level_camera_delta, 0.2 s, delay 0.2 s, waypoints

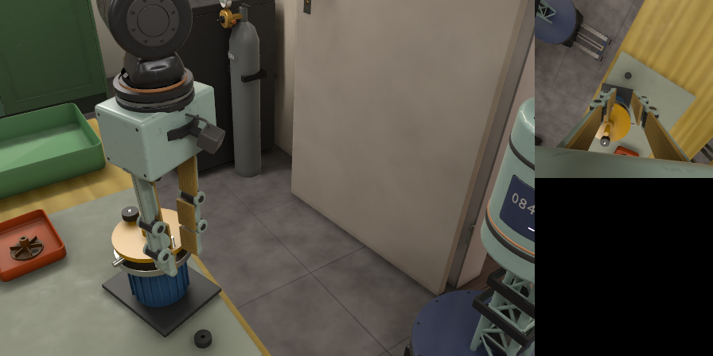R -130 485 527, 0 100 1, -58 0 -82, 40. Camera 671, 0 57 82, 100 0 0

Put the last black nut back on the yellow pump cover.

R520553477499426500500
